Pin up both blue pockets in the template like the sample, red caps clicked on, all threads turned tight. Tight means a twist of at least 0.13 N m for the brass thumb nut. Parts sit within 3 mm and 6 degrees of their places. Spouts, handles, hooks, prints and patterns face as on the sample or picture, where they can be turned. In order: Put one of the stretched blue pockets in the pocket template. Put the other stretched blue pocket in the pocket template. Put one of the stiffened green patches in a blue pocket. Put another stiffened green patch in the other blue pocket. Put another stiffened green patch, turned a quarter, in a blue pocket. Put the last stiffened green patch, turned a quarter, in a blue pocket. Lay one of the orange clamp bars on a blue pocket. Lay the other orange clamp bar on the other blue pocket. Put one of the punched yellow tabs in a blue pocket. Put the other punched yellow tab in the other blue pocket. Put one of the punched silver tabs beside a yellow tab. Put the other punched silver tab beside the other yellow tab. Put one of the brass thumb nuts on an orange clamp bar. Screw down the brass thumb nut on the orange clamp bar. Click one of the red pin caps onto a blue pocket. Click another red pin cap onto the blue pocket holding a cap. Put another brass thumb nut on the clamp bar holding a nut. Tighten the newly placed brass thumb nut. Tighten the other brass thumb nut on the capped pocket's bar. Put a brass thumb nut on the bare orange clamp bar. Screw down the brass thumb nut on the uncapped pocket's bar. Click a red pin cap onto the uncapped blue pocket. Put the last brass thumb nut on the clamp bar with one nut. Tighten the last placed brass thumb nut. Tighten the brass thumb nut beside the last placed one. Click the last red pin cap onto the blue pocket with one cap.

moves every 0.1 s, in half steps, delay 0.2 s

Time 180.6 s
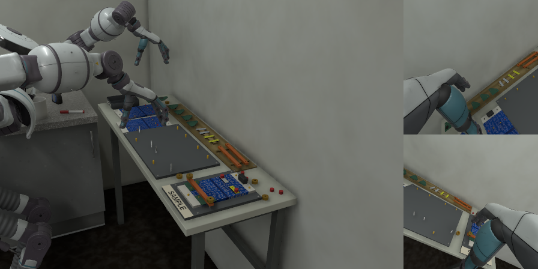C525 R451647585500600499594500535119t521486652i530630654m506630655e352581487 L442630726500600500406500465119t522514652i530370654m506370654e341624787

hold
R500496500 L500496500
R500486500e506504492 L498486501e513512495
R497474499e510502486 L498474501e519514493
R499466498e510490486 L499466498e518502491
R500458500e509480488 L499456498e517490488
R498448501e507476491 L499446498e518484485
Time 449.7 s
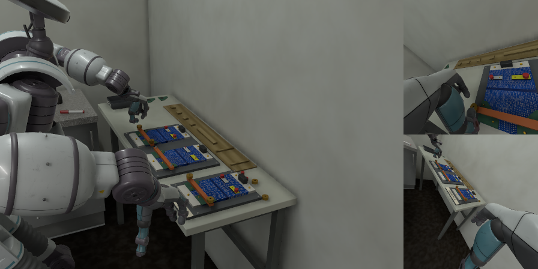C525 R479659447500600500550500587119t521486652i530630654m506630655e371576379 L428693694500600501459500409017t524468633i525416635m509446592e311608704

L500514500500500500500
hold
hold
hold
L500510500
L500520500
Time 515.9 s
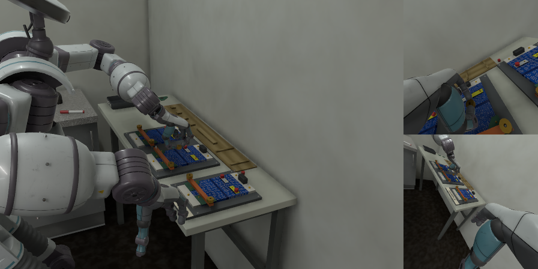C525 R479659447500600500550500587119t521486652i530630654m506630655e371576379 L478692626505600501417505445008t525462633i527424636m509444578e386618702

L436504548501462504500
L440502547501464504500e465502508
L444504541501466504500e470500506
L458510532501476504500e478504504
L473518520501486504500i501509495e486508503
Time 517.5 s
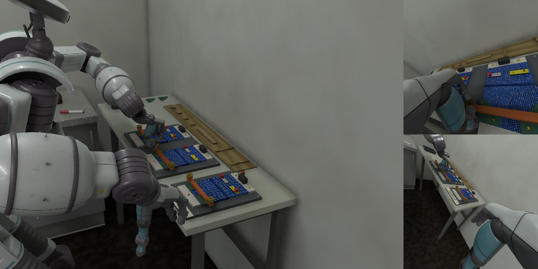C525 R479659447500600500550500587119t521486652i530630654m506630655e371576379 L453698643503600503452504412008t525462633i527424636m509444578e369622706

L500506500
L500506500
L500510500
L500512500500502500500
L500508500500514500500
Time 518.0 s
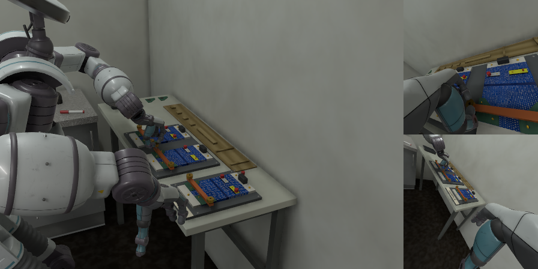C525 R479659447500600500550500587119t521486652i530630654m506630655e370576379 L453699643504600502451504413008t525462633i527424636m509444578e368622706

L500502500500530500500
L501502502500538500500e455476512
L501502502499538498500
L503502501499538498500
L503502501498540501500
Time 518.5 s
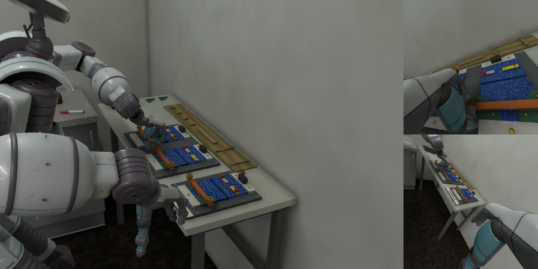C525 R479659447500600500550500587119t521486652i530630654m506630655e371576379 L453701643504600501436504423008t525462633i526424636m509444578e362620707

L503502501498540501500
L503502501499538498500
L503502501499538498500e459478504
L503502501500538500500
L503502501498538501500
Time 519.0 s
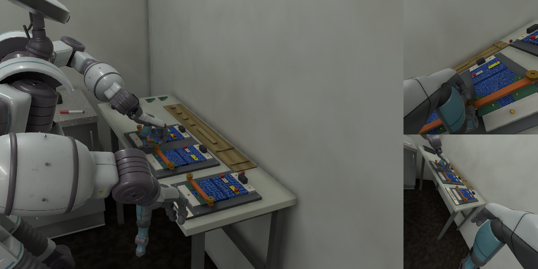C525 R479659447500600500550500587119t521486652i530630654m506630655e370576379 L454701643505600499413504450008t525463633i526424636m509444578e349616709

L503502501498538501500
L503502501499538498500
L503502501499540498500
L502502499498540501500
L502502499498538501500
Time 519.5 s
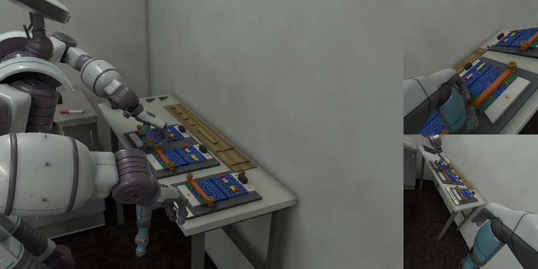C525 R479659447500600500550500587119t521486652i530630654m506630655e370576379 L454701643504600498402504483008t525463633i527425635m509444578e341611709

L502502499500538500500e496480501
L500502500500538500500
L500502500498538501500
L500502500498538501500
L500502500500538500500
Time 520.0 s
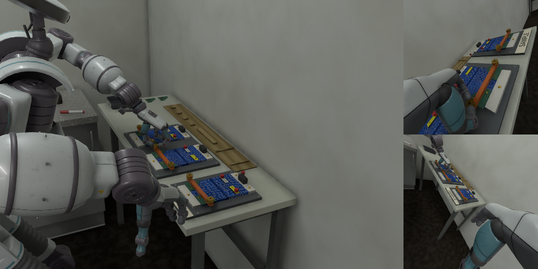C525 R479659447500600500550500587119t521486652i530630654m506630655e370576379 L454701643503600497402503519008t525463633i526424636m509444578e338607709

L502502499500536500500e524472502
L500498500498522501500
L500496500499508503500
L500494500501502502500
L500492500
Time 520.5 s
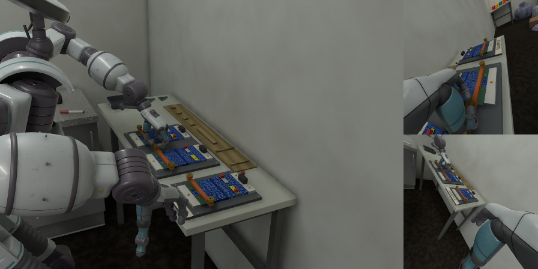C525 R479659447500600500550500587119t521486652i530630654m506630655e370576379 L455701643502600495412504548008t525462633i526424636m509444578e342601710

hold
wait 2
L500498500
L500502500t500495498i501507496
Lt500498499i500502499
Lt500501500i500499500
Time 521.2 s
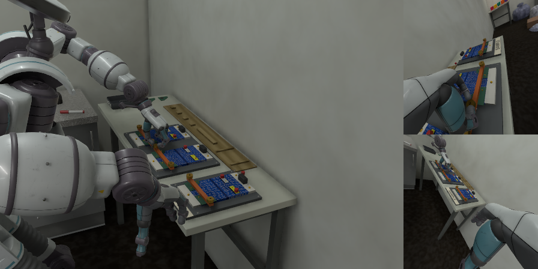C525 R479659447500600500550500587119t521486652i530630654m506630655e370576379 L455700643501600496413503548008t525462634i526424636m509444578e342601710

hold
Lt500501500i500498500
Lt500502500
Lt500504500i500497500
Lt500508501i499493500m500501504
Lt500506500i499493500m500501507
Lt499502500m500500507
L500498500t499498499i500500499m500500508
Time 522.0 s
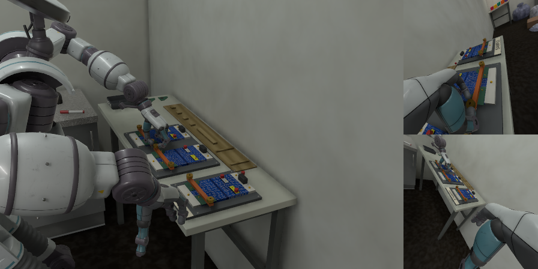C525 R479659447500600500550500587119t521486652i530630654m506630655e370576379 L455700643501600496413503548015t525467634i526420636m509444579e342601710

L500494500t499497500m500500507
L500488500m500501506
L500484500
L498486501502498499500
L492492503509490501500
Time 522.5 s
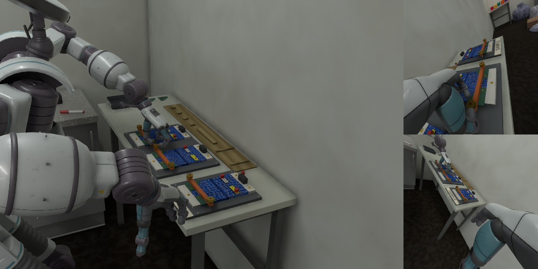C525 R479659447500600500550500587119t521486652i530630654m506630655e370576379 L455699643501600496413503548016t524468633i526416635m509445591e342600710

L489498504516482503500
L487500507520478502500
L489500506520478502500
L493500505513484500500
hold
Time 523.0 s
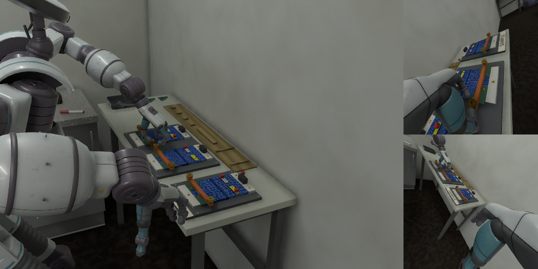C525 R479659447500600500550500587119t521486652i530630654m506630655e370576379 L453697644500600505408498538016t524467634i526416635m509446593e340601710

L500500500
hold
hold
L499506498501502502500
L499512496
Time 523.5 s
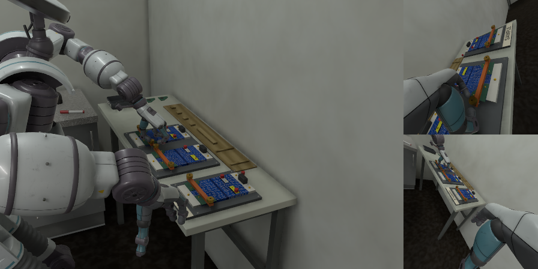C525 R479659447500600500550500587119t521486652i530630654m506630655e370576379 L452697645499599511405496532016t524467634i526416635m509446593e340602710

L493512492
L486506486
L478504491i500499501
L475504502
L479504514i500499502
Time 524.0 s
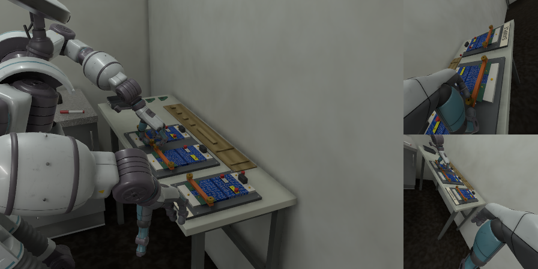C525 R479659447500600500550500587119t521486652i530630654m506630655e371576379 L450699643499599511405495532016t524467634i526417634m509446593e341603710

L487504524
L501506527
L514506523e507490502
L524504513i499499502
L528504501
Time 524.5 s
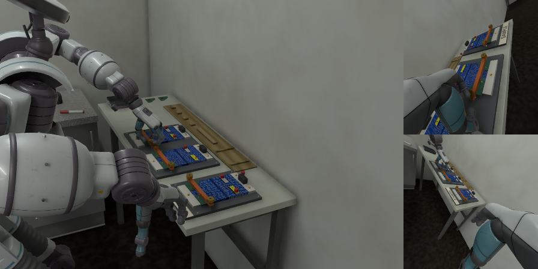C525 R479659447500600500550500587119t521486652i530630654m506630655e370576379 L447699647499599511406496533015t524467634i526418634m509446593e335603709

L523506486i499497502
L514504478
L500504475i498494503
L486506477
L476506485
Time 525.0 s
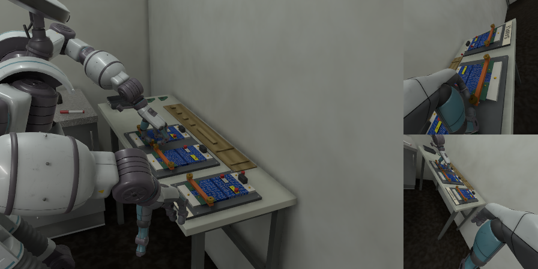C525 R479659447500600500550500587119t521486652i530630654m506630655e371576379 L452699645499599511406495532014t524467634i526419635m509446593e341602710

L471506495i498494502
L475508509i499496502
L482508521i499498501
L495510527
L510508528i499500501
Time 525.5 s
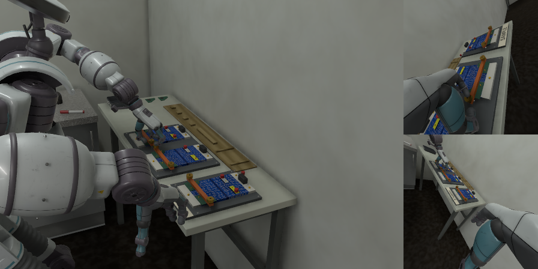C525 R479659447500600500550500587119t521486652i530630654m506630655e371576379 L447698644499599511405496532017t524467634i525413636m509446593e337603709

L523508517i499500502
L530506506e537494502
L525506491i499498502e539492503
L518506479
L503506471i499496502
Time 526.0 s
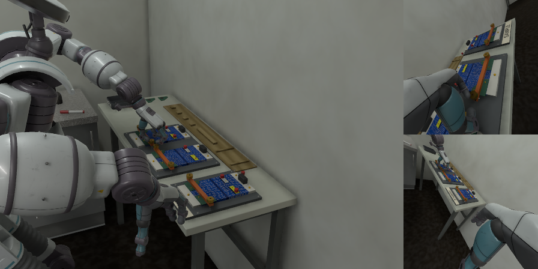C525 R479659447500600500550500587119t521486652i530630654m506630655e371576379 L451699648499599511406495532015t524467634i526418635m509446593e338602709

L489506474i499495502
L478506485
L472506493i499495502
L475506507
L481508519i499498502
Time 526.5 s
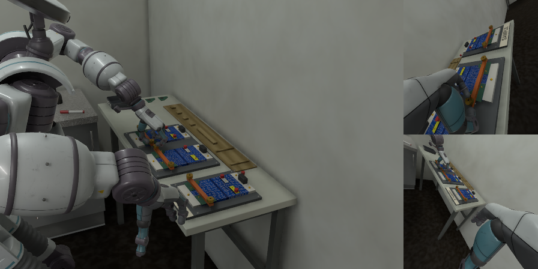C525 R479659447500600500550500587119t521486652i530630654m506630655e370576379 L450699643499599511405496532016t524467634i525415635m509446593e341602710

L493508528
L507508532i499500502
L521508522
L529506509501500502500i499498502
L527506493
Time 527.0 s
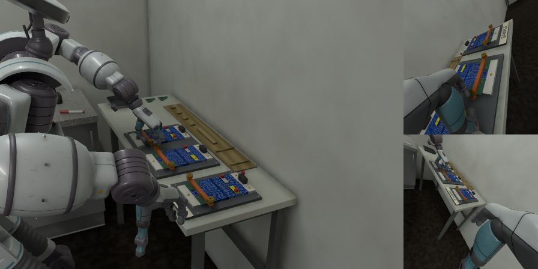C525 R479659447500600500550500587119t521486652i530630654m506630655e370576379 L448699647499599511406496533016t524467634i526416635m509446593e335603709

L521506482
L508506474i499495503
L493506473e515500501
L481506481i498494503
L473506490
